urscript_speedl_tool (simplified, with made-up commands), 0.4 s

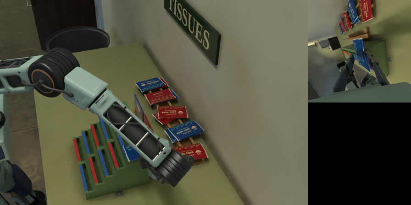R -32 798 793, -26 57 78, 18 82 -54, 42. Base. Camera 971, 0 61 79, 100 1 0

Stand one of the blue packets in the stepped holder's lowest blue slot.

speedl(in_tool([-0.001, -0.045, -0.022, 0.00, 0.00, 0.00]), a=5)
rq_move(242)
set_base([0.000, 0.000, 0.000])
